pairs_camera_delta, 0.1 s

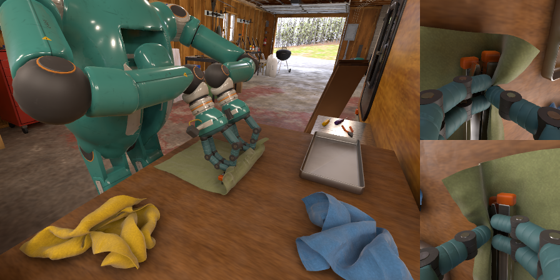R 50 60 575, 44 90 8, -74 30 60, 0, tips 0 -8 142, 12 9 145, -12 9 144. L 124 19 683, 45 89 7, 73 -32 -61, 0, tips 0 4 141, 12 -7 144, -12 -6 144. Base. Camera 1138, 3 -91 -41

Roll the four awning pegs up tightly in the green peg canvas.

R: position x=-1 y=-2 z=+0 grip=+32 thumb thumb_x=+0 thumb_y=-17 thumb_z=+4 index index_x=+0 index_y=+15 index_z=+2 middle middle_x=+0 middle_y=+14 middle_z=+2 | L: position x=+0 y=+0 z=+0 thumb thumb_x=+0 thumb_y=-12 thumb_z=-6 index index_x=+0 index_y=+10 index_z=-5 middle middle_x=+0 middle_y=+11 middle_z=-5
